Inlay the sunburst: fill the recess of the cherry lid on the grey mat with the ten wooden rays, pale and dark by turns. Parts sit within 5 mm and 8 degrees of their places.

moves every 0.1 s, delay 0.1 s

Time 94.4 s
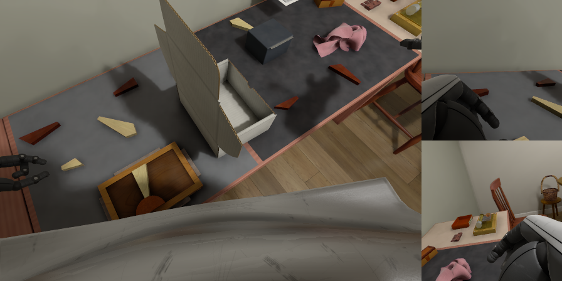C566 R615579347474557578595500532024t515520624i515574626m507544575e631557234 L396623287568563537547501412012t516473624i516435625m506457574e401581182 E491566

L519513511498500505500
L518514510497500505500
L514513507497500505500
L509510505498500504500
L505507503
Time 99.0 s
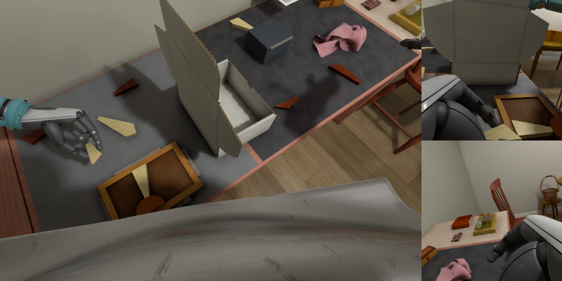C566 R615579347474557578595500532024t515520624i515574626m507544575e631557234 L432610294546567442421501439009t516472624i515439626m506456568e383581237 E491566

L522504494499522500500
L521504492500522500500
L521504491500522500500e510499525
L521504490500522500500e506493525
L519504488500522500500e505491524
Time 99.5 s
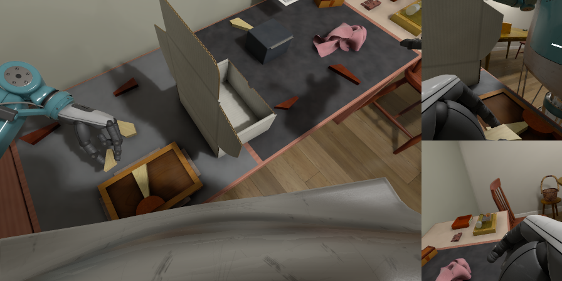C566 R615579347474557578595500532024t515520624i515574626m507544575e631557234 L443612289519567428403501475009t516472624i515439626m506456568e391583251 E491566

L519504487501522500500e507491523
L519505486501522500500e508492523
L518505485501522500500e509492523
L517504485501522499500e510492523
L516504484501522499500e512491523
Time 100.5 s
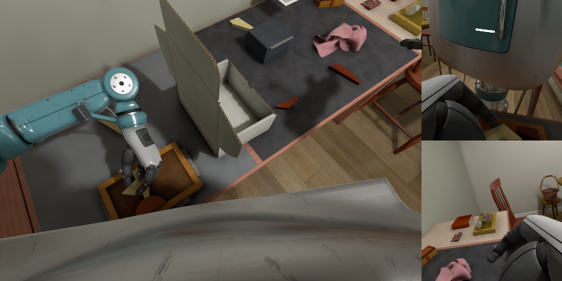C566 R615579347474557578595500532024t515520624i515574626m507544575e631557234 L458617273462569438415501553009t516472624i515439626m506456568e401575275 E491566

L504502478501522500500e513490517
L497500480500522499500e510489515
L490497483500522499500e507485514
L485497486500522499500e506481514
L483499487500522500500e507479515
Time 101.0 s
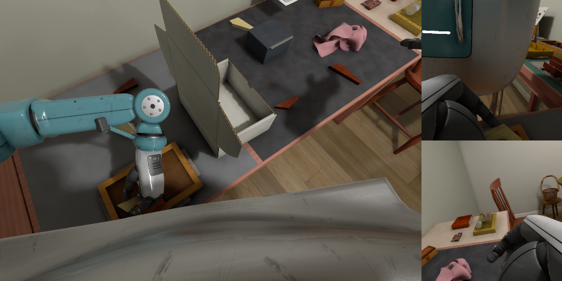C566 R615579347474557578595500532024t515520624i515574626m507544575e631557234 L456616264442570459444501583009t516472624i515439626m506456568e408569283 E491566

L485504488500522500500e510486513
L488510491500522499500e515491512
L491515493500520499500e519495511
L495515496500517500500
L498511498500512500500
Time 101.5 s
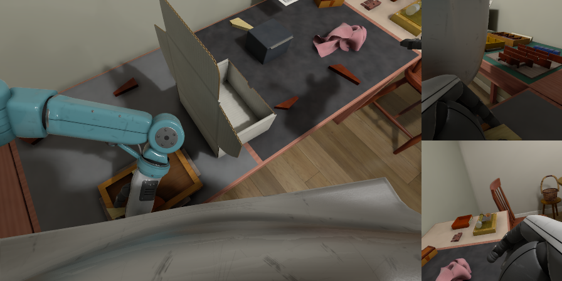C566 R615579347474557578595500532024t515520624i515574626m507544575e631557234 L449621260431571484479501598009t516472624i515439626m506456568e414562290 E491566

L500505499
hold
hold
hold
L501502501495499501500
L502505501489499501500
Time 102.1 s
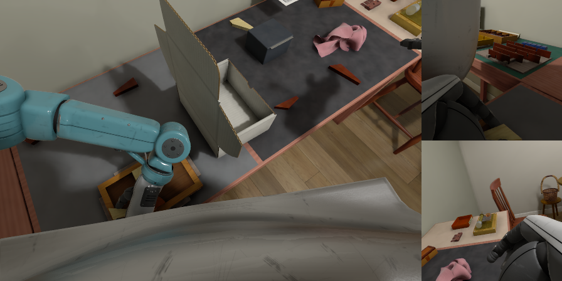C566 R615579347474557578595500532024t515520624i515574626m507544575e631557234 L449623260430571489486501599009t516472624i515439626m506456568e417564291 E491566

L503506502487499501500e511506501
L503505502487500500500e514501504
L503504503489500500500e512501503
L503503502491500500500
L502503502492500501500
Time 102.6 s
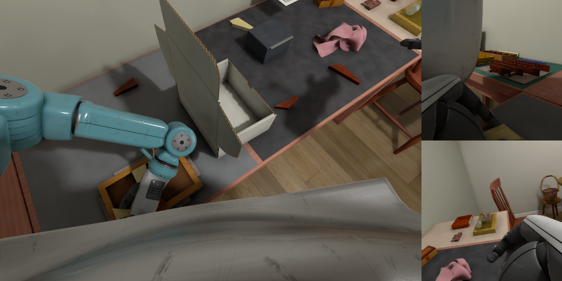C566 R615579347474557578595500532024t515520624i515574626m507544575e631557234 L450625260430566474485522597009t516472624i515439626m506456568e423566291 E491566

L501503502492500501500t501497500i500503499
L500502501495500500500t500499500i500501500
Lt500501500i500499500
Li500499500
Lt500502500i500498500
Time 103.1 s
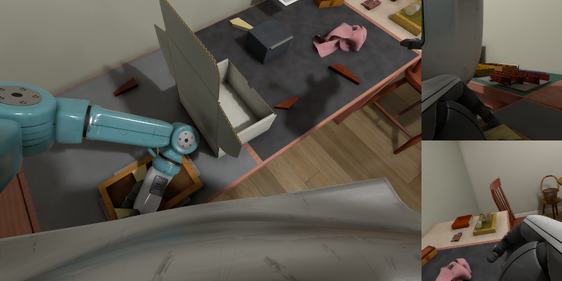C566 R615579347474557578595500532024t515520624i515574626m507544575e631557234 L450626260429563467485532594011t516473624i515438626m506456568e425569290 E491566

Lt500503500i500497500
hold
Lt500501500i500495500m500500502
hold
Lt499500500
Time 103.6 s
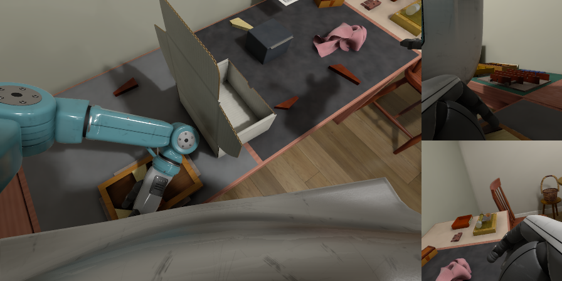C566 R615579347474557578595500532024t515520624i515574626m507544575e631557234 L450626260429563468485531594015t516475624i516433626m506456569e425569290 E491566

hold
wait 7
L500497500
L500494501t499501500
L500490501t500499500i500501499m500500502
L500486500500499500500t500502500i500498499
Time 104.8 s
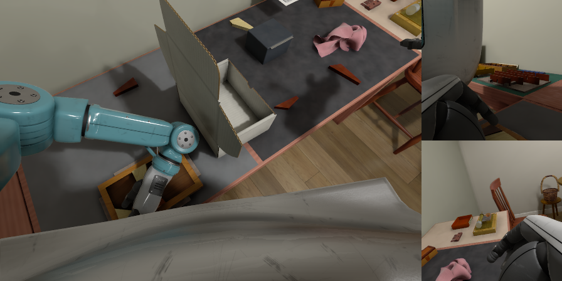C566 R615579347474557578595500532024t515520624i515574626m507544575e631557234 L450625261429563468485531594016t515475624i516432626m506456570e425568291 E491566

L499484502501494501500t500507500i500492500m500500502
L498484504501488501500m500500502e485482504
L496484508501483501500e481476505
L494484512502481501500m500500502e477478501
L493487516502481502500e474484496
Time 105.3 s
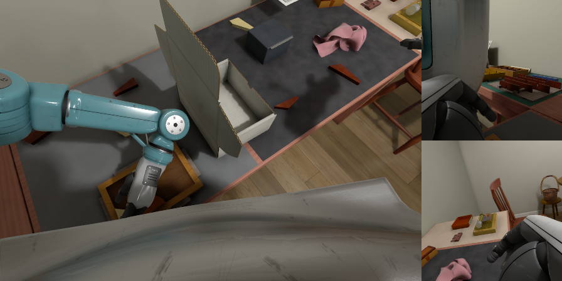C566 R615579347474557578595500532024t515520624i515574626m507544575e631557234 L450617262434563459471530591026t515481624i516425626m506456573e418561292 E491566

L492489518502481502500e476488493
L491492519501480502500e477490492
L490493519501480501500
L490496519501481502500
L490496520502481502500
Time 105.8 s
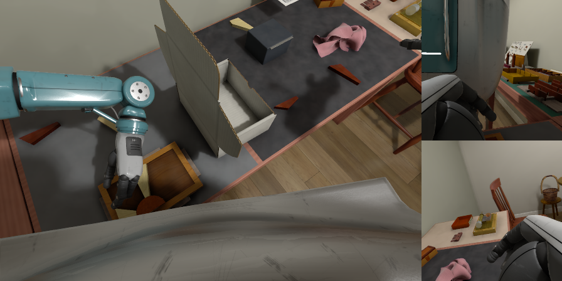C566 R615579347474557578595500532024t515520624i515574626m507544575e631557234 L446611271453563438437526574027t515482624i516424626m506456574e404554288 E491566

L490497520501481502500
L490498520501481502500
L490500520501481503500
L489500520501481503500
L489500520501481502500
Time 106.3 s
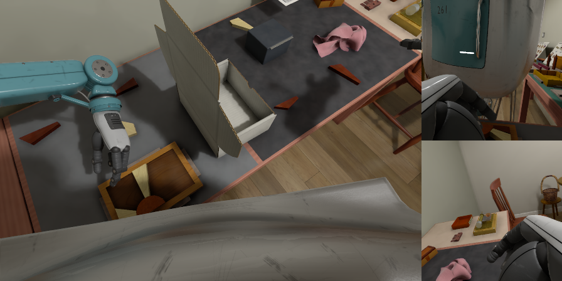C566 R615579347474557578595500532024t515520624i515574626m507544575e631557234 L442610280472563427417521551027t515482624i516424626m506456574e397553284 E491566

L490500520500481502500
L490501519500481503500
L490501519500481503500
L489501519500481502500
L489502519500481502500
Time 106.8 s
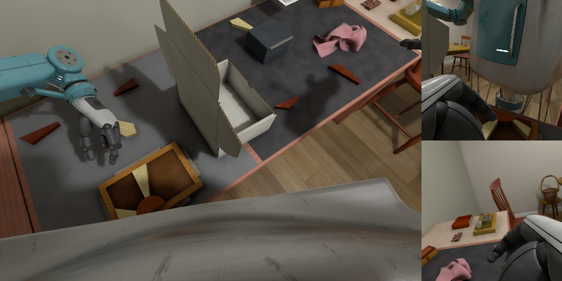C566 R615579347474557578595500532024t515520624i515574626m507544575e631557234 L437611291496562422403517519027t515482624i516424626m506456574e392553280 E491566

L490502518500481502500
L490502518500481503500
L490502519499481503500
L489503518499481502500e492510487
L490503518499480502500e491512485
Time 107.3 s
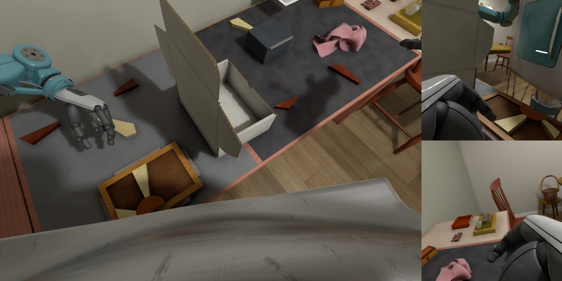C566 R615579347474557578595500532024t515520624i515574626m507544575e631557234 L433611301520562424402513485027t515482624i516424626m506456574e388554275 E491566

L489503518499480502500e492510486
L490502518499481502500e494508487
L490503517499481502500e494509487
L491504517499481502500e493507487
L490505517498480502500e493506488
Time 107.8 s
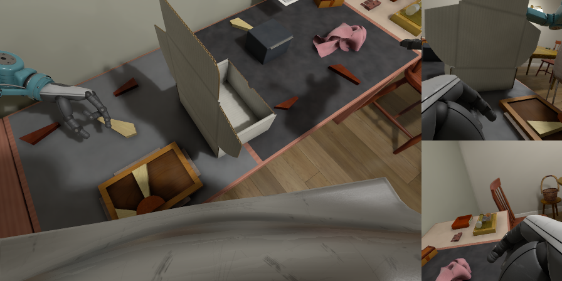C566 R615579347474557578595500532024t515520624i515574626m507544575e631557234 L428613311545561435415508448027t515482624i516424626m506456574e384560267 E491566

L491506517498480501500e494506487
L490506517498480501500e494505487
L491507516498481501500e495507487
L491508516498481501500e495507486
L492510514498481501500
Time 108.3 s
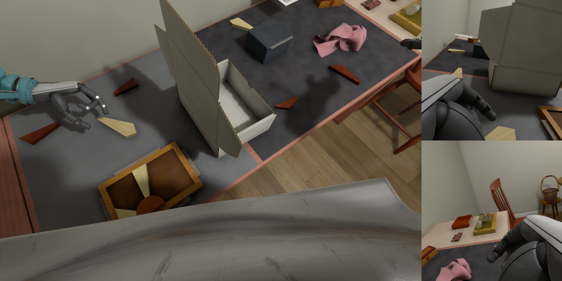C566 R615579347474557578595500532024t515520624i515574626m507544575e631557234 L424616320562560451435504424027t515482624i516424626m506456574e381562262 E491566

L493512512498481501500
L495513508499484501500e496507484
L497511504499487500500e497507486
L499507501e499505491
hold
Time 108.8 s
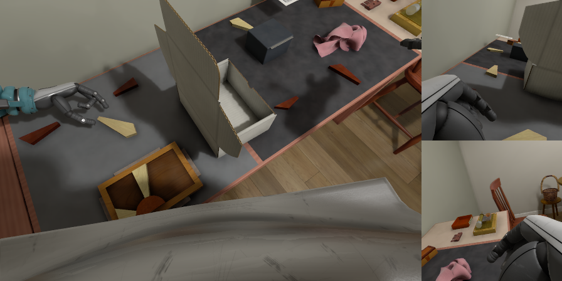C566 R615579347474557578595500532024t515520624i515574626m507544575e631557234 L421622326575560470463501407027t515482624i516424626m506456574e379566254 E491566

L500501500500500501500
L500500500
hold
hold
L508505497
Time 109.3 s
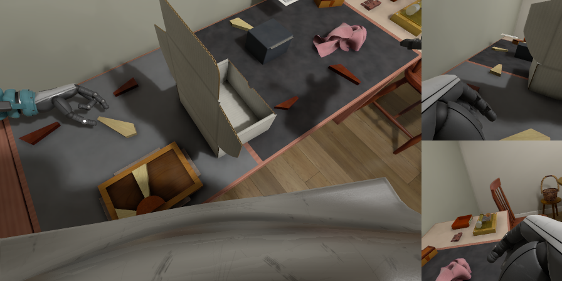C566 R615579347474557578595500532024t515520624i515574626m507544575e631557234 L421622326574560471463500407027t515482624i516424626m506456574e379566254 E491566

L516510494
L521513492
L520514493
L516514494
L512513495
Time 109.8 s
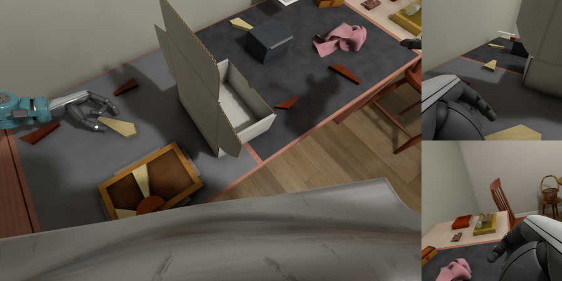C566 R615579347474557578595500532024t515520624i515574626m507544575e631557234 L429627323574560471463500407027t515482624i516424626m506456574e380569252 E491566

L508510496
L504507498
hold
L501502500t499500500
hold
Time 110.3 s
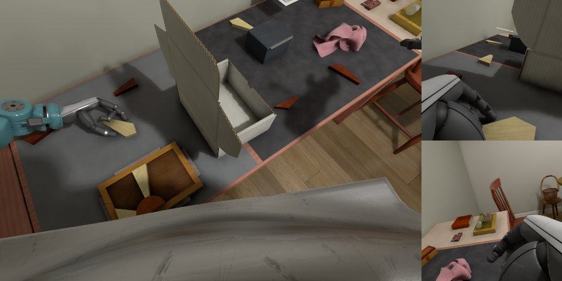C566 R615579347474557578595500532024t515520624i515574626m507544575e631557234 L432631322574560471463500407027t516482624i516425626m506456574e381571252 E491566

Lt498495500i499506500
hold
Lt499495500i500506500
L500502499500500500500t499496500i500507499
Lt499496500i500507499
Lt499500500i500502500
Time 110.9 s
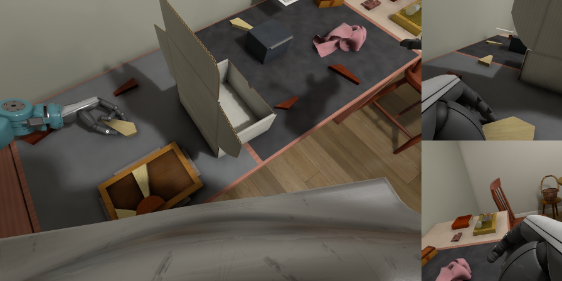C566 R615579347474557578595500532024t515520624i515574626m507544575e631557234 L432631322574560471463501407020t516478625i515431626m506456574e381571252 E491566

Lt499496499i500505499m500500499
Lt499495499i500506499m500500497
Lt499493499i500507499
Lm500500497
Lt499494499m500500497
hold
Lm500500497
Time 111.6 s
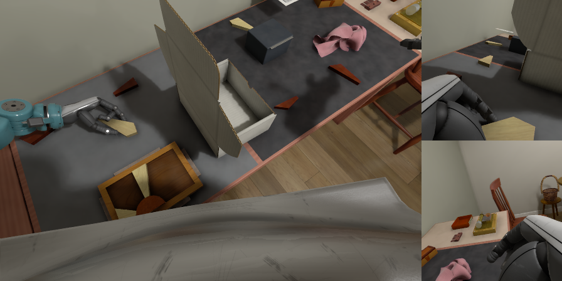C566 R615579347474557578595500532024t515520624i515574626m507544575e631557234 L432631322575560471463501407019t516478625i515432626m507456569e381571252 E491566

hold
L500501499
L500498499
L500493499
L500487499t500495499i501506498m500500499
L499481499500497500500t500496499i501505498
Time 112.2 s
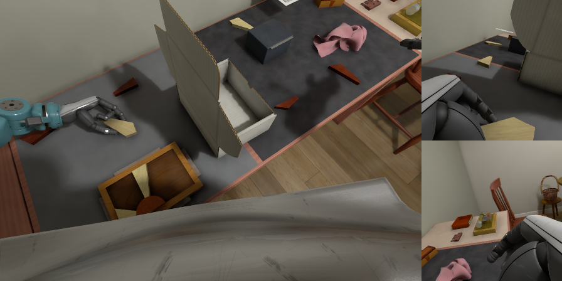C566 R615579347474557578595500532024t515520624i515574626m507544575e631557234 L433629322574560471463501407019t515477624i515432626m507456567e380570251 E491566

L499474499500491500500i501505499m500500501e484480485
L499472499500488500500t501495499
L499476498500488499500t501494499
L500486499500491499500
L500494500
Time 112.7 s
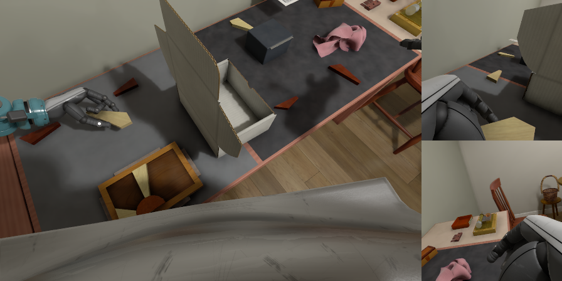C566 R615579347474557578595500532024t515520624i515574626m507544575e631557234 L432617322578560483479501402019t515478624i515432626m507456568e373562244 E491566

hold
hold
B500500501
B499497506
B498492515
B496487526
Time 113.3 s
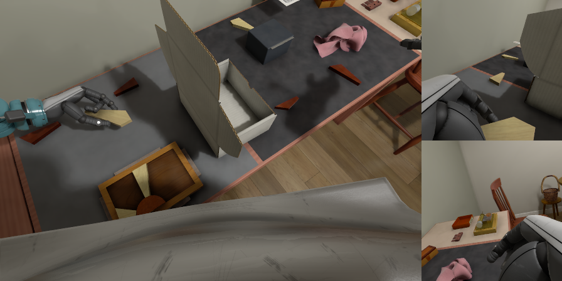C566 R615579347474557578595500532024t515520624i515574626m507544575e631557234 L432617322579560485481501402019t515478624i515432626m507456568e373561242 E491566

B495482536
B494477546
B494472555
B493468562
B492465568
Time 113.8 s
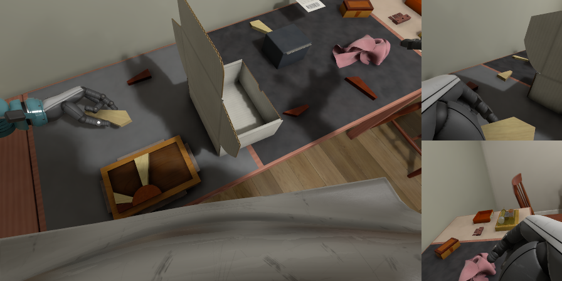C566 R615579347474557578595500532024t515520624i515574626m507544575e631557234 L432617322579560485481501402019t515478624i515432626m507456568e373561243 E491566

B492463573
B492461576
B491460578
B491460579
B492460578
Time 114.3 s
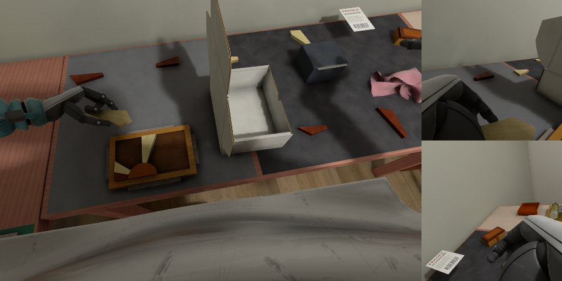C566 R615579347474557578595500532024t515520624i515574626m507544575e631557234 L432617322579560485481501402019t515478624i515432626m507456568e373561242 E491566

L500500500 B492462575
B492464570
B493467564
B493471558
B494475550
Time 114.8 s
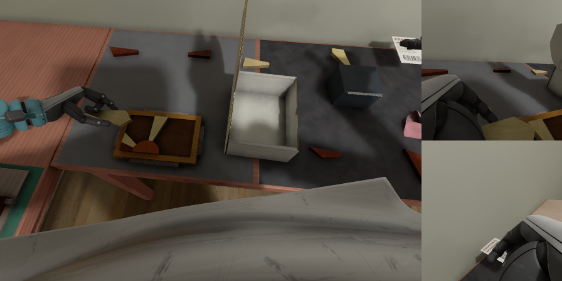C566 R615579347474557578595500532024t515520624i515574626m507544575e631557235 L432616322579560485481501402019t515478624i515432626m507456568e373561243 E491566

B495479541
B496484531
B497490521
B499495510
hold
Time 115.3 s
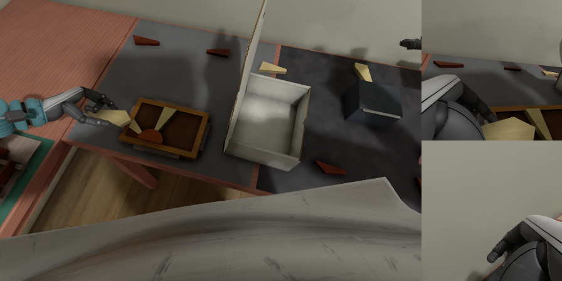C566 R615579347474557578595500532024t515520624i515574626m507544575e631557234 L432616322579560485481501402019t515478624i515432626m507456568e372561242 E491566

hold
hold
hold
hold
L510502496500496500500
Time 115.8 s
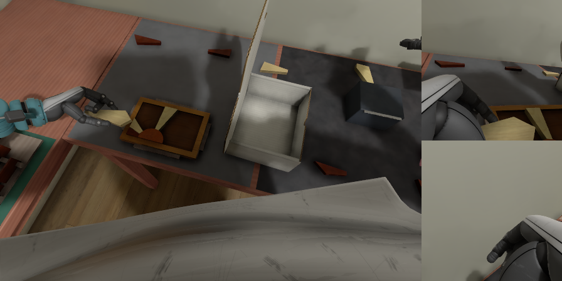C566 R615579347474557578595500532024t515520624i515574626m507544575e631557234 L432617322579560485480501402019t515478624i515432626m507456568e373561242 E491566

L522504492500491499500
L535505488499486498500
L542506488499483497500t502495499i500505499
L543502493500484496500
L540497499501485496500e503491525
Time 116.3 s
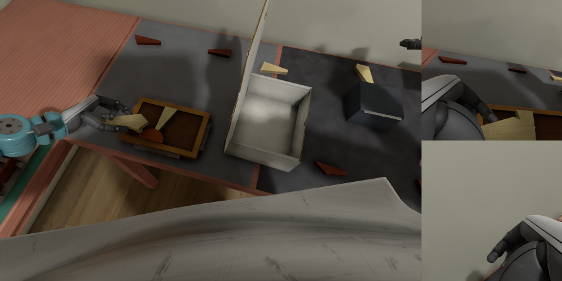C566 R615579347474557578595500532024t515520624i515574626m507544575e631557234 L445619318581558499498500400019t516478624i515432626m507456568e372560240 E491566

L539495503501484498500e507492534
L543496503499483501500
L547499502498482503500
L548504503498481505500
L542510502498482505500
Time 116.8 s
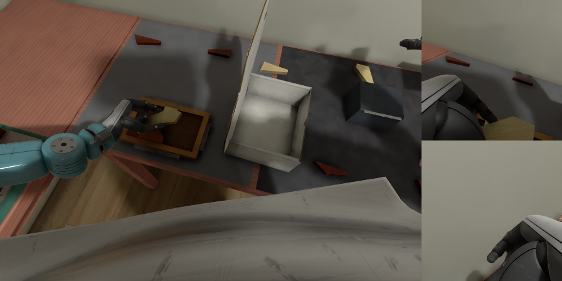C566 R615579347474557578595500532024t515520624i515574626m507544575e631557234 L468617320580556523527500404019t517478624i515432626m507456568e378560257 E491566

L529516501498485503500t499495500
L515517501499489501500
L506511501
L501503501
hold
